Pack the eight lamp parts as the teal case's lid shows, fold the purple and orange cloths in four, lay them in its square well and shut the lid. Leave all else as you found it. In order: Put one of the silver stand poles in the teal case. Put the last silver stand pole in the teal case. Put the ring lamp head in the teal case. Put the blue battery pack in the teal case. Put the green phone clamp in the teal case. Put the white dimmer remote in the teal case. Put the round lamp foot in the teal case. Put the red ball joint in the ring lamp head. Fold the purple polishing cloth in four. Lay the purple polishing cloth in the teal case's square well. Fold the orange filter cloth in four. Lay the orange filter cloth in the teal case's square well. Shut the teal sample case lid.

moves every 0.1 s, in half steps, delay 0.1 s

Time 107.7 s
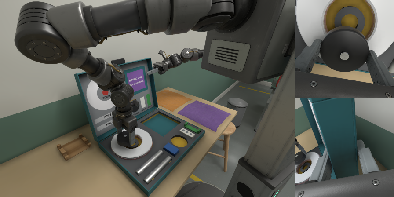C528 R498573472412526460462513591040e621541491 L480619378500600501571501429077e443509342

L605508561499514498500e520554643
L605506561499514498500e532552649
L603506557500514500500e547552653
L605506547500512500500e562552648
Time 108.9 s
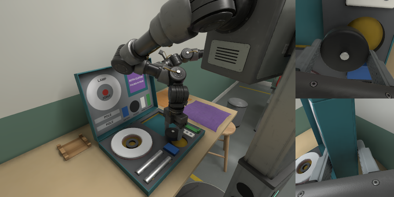C528 R498573472412526459462513591040e621541491 L534623390500600501559501420077e477539412

L535514481
L516514488
L507510492
R499500498
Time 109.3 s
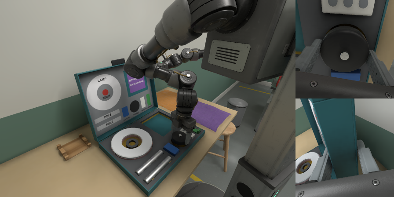C528 R498573472412526460462513591040e621541491 L541626387500600500559500420077e489545417

hold
hold
L501498502
L501500502
L501502502
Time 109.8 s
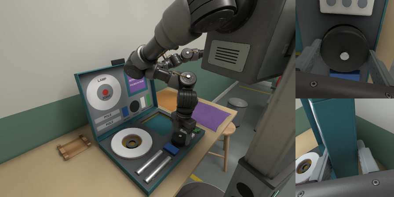C528 R498573472412526460462513591040e621541491 L541627386500600500560500420077e489546417

L500504500
L500504500
L500506500
L500508500
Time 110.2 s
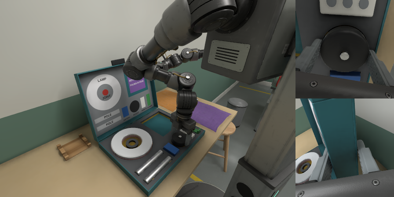C528 R498573472412526460462513591040e621541491 L541628387500600500560500420077e488546415

L500508500
L500506500
L500504500
hold
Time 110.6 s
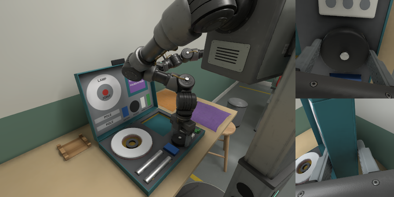C528 R498573472412526460462513591040e621541491 L541630387500600500560500420077e486547413

hold
hold
L501500497500500500511
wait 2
L500500500
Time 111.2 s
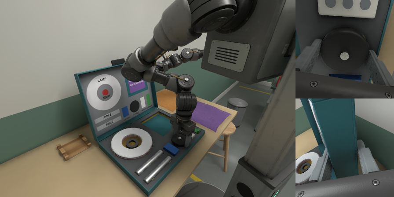C528 R498573472412526459462513591040e621541491 L541630387500600500560500420077e486547413

hold
hold
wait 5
L499494498
L497484499
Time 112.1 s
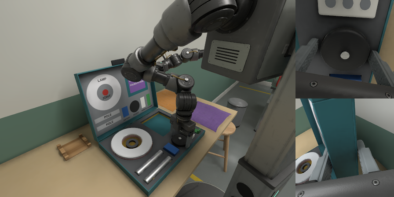C528 R498573472412526460462513591040e621541491 L541630387500600500560500420088e486547413

L492468502
L481458507e499458536
L450464520500496500500e442440499
L415478530500492500500
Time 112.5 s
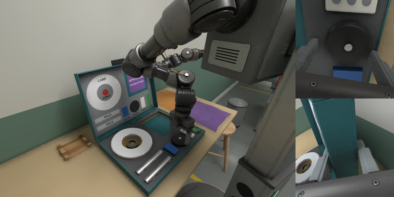C528 R498573472412526459462513591040e621541491 L539624387500600501560500420088e487544417

L390488535500490500500e348436387
R496500497500502500500 L383490530500490500497e362438369
L383490514500488500500e382440361
L385488496500484500493e403438358
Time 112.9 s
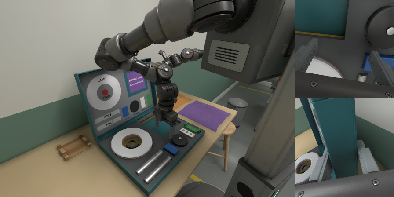C528 R498573472412526460462513592040e621541491 L519622393500600500565500424086e463531401

L390490475500482500500
L393488458500480500495
L396490446500480500500
L396488441502480499496
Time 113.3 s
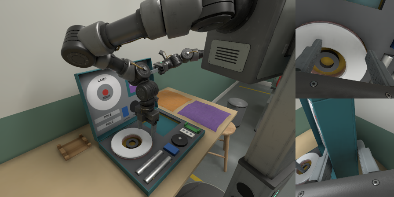C528 R498573472412526460462513592040e621541491 L495619387500600499574500433076e445518367

L397488438502480499500
L400488439501480502500
L400486439501480502500
L400484439500480500500
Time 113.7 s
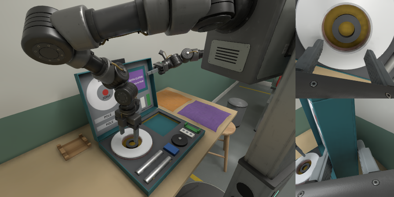C528 R498573472412526460462513592040e621541491 L476617376500600500582500443072e443508340

L401482437500480500500
L401482437500480500500
L402482434500480500500
L401480437500478500500
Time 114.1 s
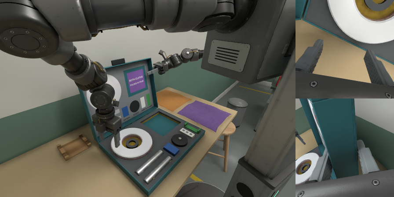C528 R498573472412526460462513592040e621541491 L459614365500600500588500453072e445502325

R503498496501498502500 L402480443500478500500
R507496492504498503500 L400478453499478503500
R518492482510496506500 L412482474499480503500
R529490473517494507500e530496512 L427484495501480502500
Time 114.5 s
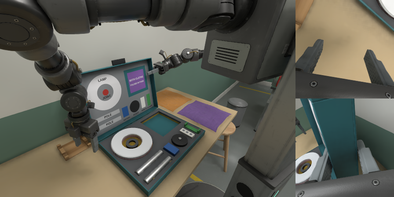C528 R499572471412526460461511592040e622541491 L440610355500600500594500466072e449496314

R543488460523492511500e543498515 L441488511500480500500
R554488450529488515500 L446488522500480500500
R562492439533488517500 L450490526500482500500
R565496437536486518500 L452490530500482500500
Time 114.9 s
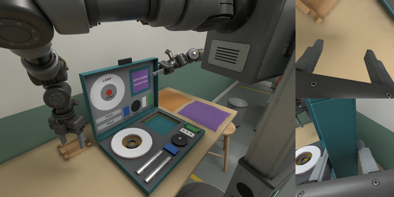C528 R507570463412525459456493590040e629541494 L429608357500600500598500479072e449496316

R568502434535486518500 L453490531498482501500
R567508437534488519500 L454492533498482501500e484502541
R566516435534488519500 L456492537500482500500
R565520438534488519500 L457490540501482502497
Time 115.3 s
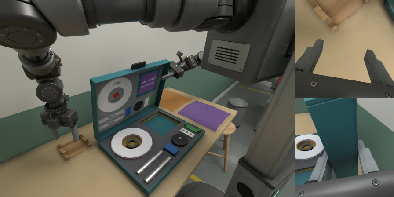C528 R520571451413524458452468581040e640544494 L420607363500600500600500491072e446498322

R562526439534488519500e546518489 L471492551503480501500
R563534441534488519500 L486494564503478501495
R561540442534488519500 L516498579507480501500
R558544445531488518500 L543500584508482503497
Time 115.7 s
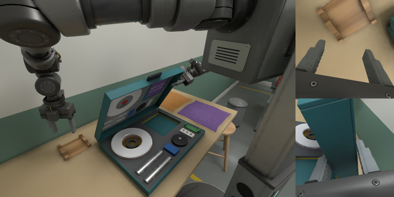C528 R532576439413523456451445568040e649548492 L415605374500600502600500504066e443499331

R557550448531488518500 L561502586510484502500
R554554452532488520500 L566504586510486502500
R548552457531490518500 L566504586510486502500
R540550463527492516500 L564504587510486502495e493506546
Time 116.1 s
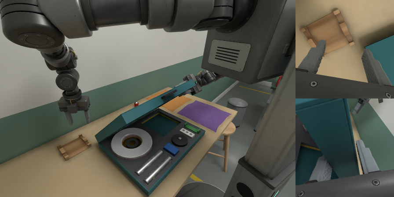C528 R542586429414521454455426551040e657554487 L426606390498600508599501514063e442500336

R529542473521494512500 L566504586509486500500
R522536481516494510500 L563504585509486500497
R516524488512496507500 L564504587512486501500
R511518490 L561506581510488502500
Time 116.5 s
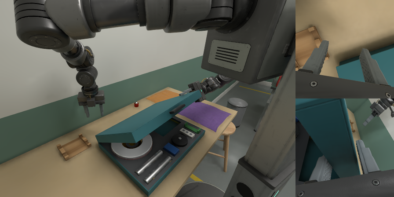C528 R548594424414521453459417538040e661558482 L438606406496599513597501524055e441502345

R505508496504498503500 L542504555507492501500
hold
hold
L499498498
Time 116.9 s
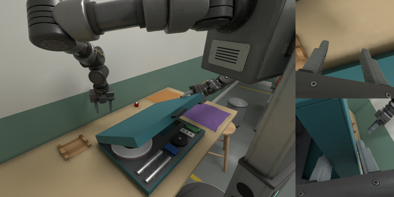C528 R549595424414520453460415535040e662559481 L445607415495598517596500529055e441505353

hold
L514500520502498499500
L537504553504492503500
L559504585506490504500e506516581
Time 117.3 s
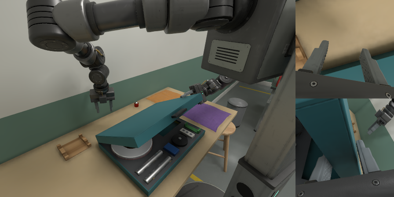C528 R549595423414521453460415535040e662559481 L446607417495598518596500529055e441505353

Re495496504 L568504600506488504500e511518597
L568504600508488503497e516518599
L569506598508488503500
L567506597508488503500
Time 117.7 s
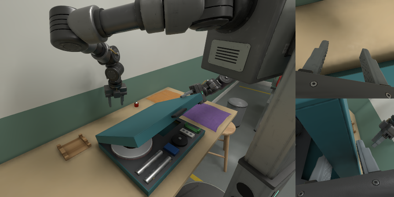C528 R549595424414520453461415536040e662558482 L459608435491597521593501537053e443508369

L567504599508488503500
L567506599509488505500
L568506600509488505500e547518602
L566508597508486503500
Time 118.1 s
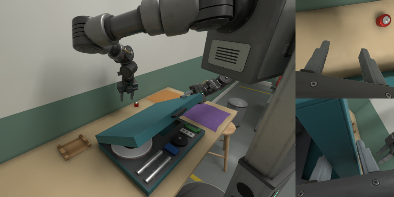C528 R549595423414521453460415535040e662558482 L473610456486596526589501545052e452514393

L563512598508486503500
L555522587508488503500
L538534566
L521544543
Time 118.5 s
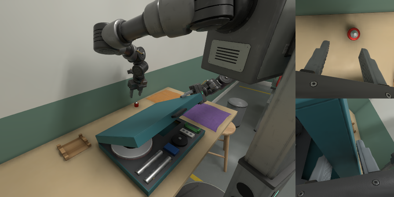C528 R549595424414520453460415536040e662558482 L483612471483594529586500552052e460518406

L508556525
L500554513
L496544506e517522507
L498524505
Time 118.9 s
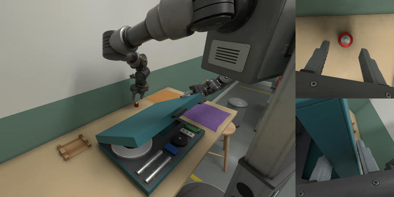C528 R549595424414521453460415535040e662558482 L484623476482594529586500552052e467525411

hold
hold
hold
L498506501500498500497
L497512504500498500496
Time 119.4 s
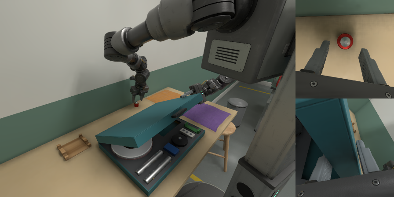C528 R549595424414520453460415535040e662558482 L484624477482594529586500552052e468526411

L496522506
L494528510
L494534510
L494534510500500500497
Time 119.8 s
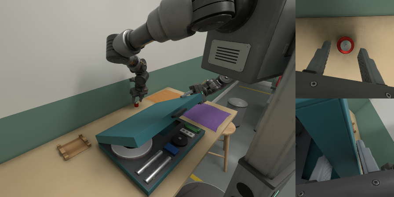C528 R549595424414521453460415535040e662558482 L483629478482594529585500552048e470528412

L495528507
L496518506
L499510503
hold
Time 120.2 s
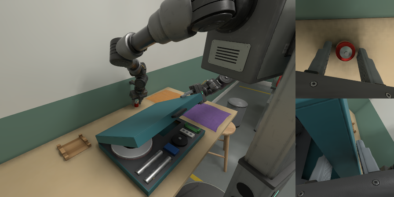C528 R549595424414521453460415535040e662558482 L482634480482594529585500552045e473531413

hold
L500500500501500502494
hold
hold
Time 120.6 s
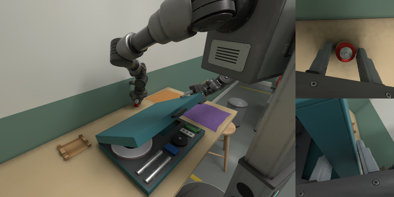C528 R549595424414520453460415535040e662558482 L482634480481594529585501552039e473532413

L500498500500500500494
hold
L500498500500500500494
hold
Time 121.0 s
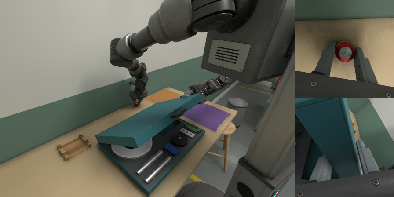C528 R549595424414520453460415535040e662558482 L482634480481594529585501552031e473532413

hold
L500500500
L500500500500500500494
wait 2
L501492497
L504480494
L507460488e476472492
L510444480499500498500e468462489
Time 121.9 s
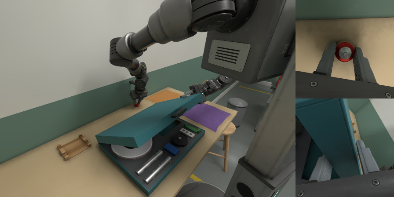C528 R549595424414520453460415535040e662558482 L482632479481594529585500552030e472531413

L510432475e464458484
L501430466499500498500e459458475
L485438450499504498500e448460456
L464452429499508498500e437462435
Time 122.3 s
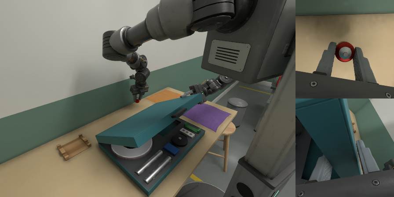C528 R549595424414520453460415535040e662558482 L484621475482594529585500552030e466524410

L445468413500510500500e432466413
L433482408500512500500
L428488406500512500500
L428492406500512500500
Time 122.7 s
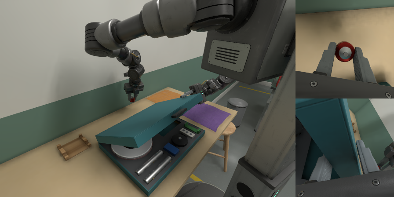C528 R549595424414521453460415535040e662558482 L475614460484594530588500547030e454517395

L428492406500512500500
L431492407500514500500e465474390
L429490408500514500500e471470390
L428490406500512500500e478470391
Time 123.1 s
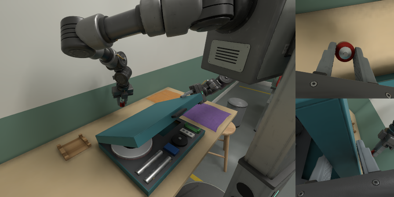C528 R549595424414521453460415535040e662558482 L462612442487594531592500540030e445513374

L430492405500512500500e486472392
L432494404500512500500e492474395
L432494404500514500500e498474399
L434494403500518500500
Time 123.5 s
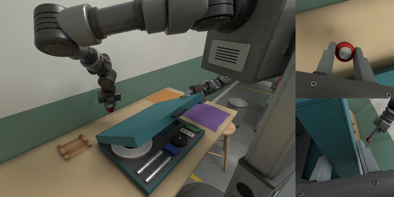C528 R549595424414521453460415535040e662558482 L448610425490594533595500532030e442508353

L433496401500522500500
L435496402500526500500
L435498402500528500500
L437498402500528500500
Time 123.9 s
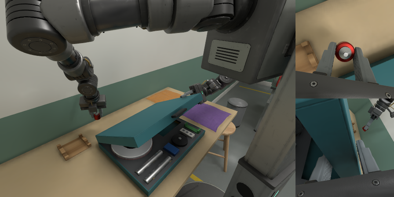C528 R549595424414521453460415535040e662558482 L436610406494594534598499519030e443503336

R498496501499502498500 L439500401500528500500
R495492504496502497500 L441500400500528500500
R491482509493502495500 L450502395500530500500
R486474513488502494500 L463504396500530500500
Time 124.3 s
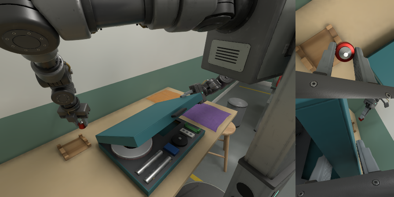C528 R548595424414521454460416536040e662558482 L424610387501594534600499500030e446500324

R476464520484504490500 L486506407500528500500
R469456528479508488500 L509506427500524500500
R457446540473510484500 L532506442500522500500
R451442546469510482500 L544506452500520500500
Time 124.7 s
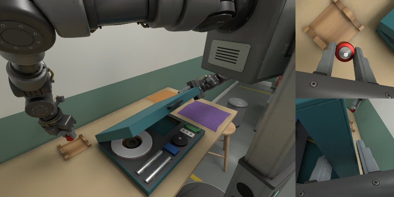C528 R545589427414522454456422545040e660555485 L420611370507594534598499482030e448498318

R445444551468510480500 L551508458500520500500
R442448555468512480500e456464532 L552508460500518500500
R439454558467512483500 L552510460500518500500
R438458561467512483500 L546508462500516500500
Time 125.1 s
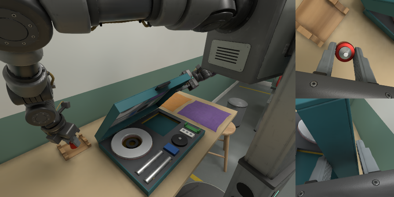C528 R534578438414523455451442565040e651548491 L430612360512594532595499468030e451496311

R436468562466512481500 L537506471500512500500
R435472563466512481500 L524502482500508500500
R435480563466512481500 L513502489
R433484563466512481500
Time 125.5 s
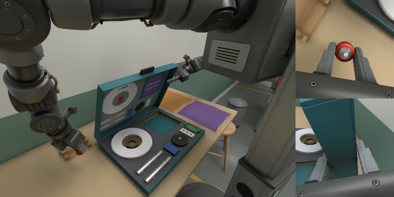C528 R522571449413524457451464579040e642544494 L436613355514594532592500461030e452494308

R433492563466514481500
R434498565465514482500e443484501
R438506561467512483500 L501498502
R442508559468512484500
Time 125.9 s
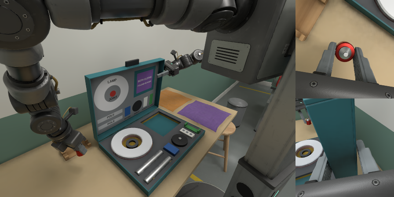C528 R511570460413525458454486588039e634542494 L437614355514594531592500460030e452495308

R450510548473510484500
R461512539476510487500
R473508526484508490500
R484506517490504494500
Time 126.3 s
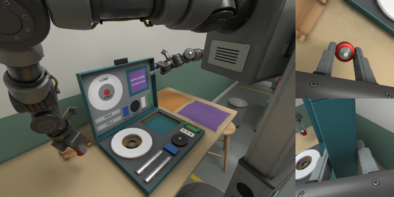C528 R500572469412526459460508591039e624540493 L437613355514594531592500460030e452495308

R495502507496502497500
hold
hold
R502500499 L512500507
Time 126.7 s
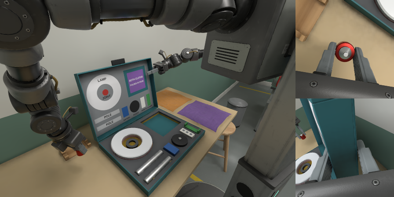C528 R498573472412526460462513592040e621540492 L437613355514594531592500460030e452495308

L527500516
L555500531
L576500543
L595502554
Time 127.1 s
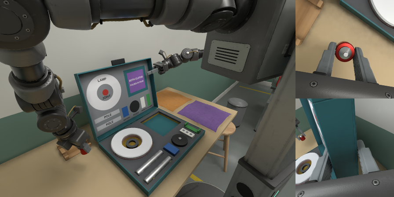C528 R498573472412526460462513592040e621540492 L441614358514594531592500460030e452495308

L602502560
L605502561
L604502559
L605502561
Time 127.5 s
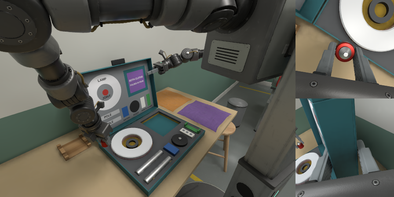C528 R498573472412526460462513592040e621540492 L460614368514594531592500460030e451497311

L600504556e479534557
L587510551e479534559
L566516539e485536556
L544528523500502500500e492538539
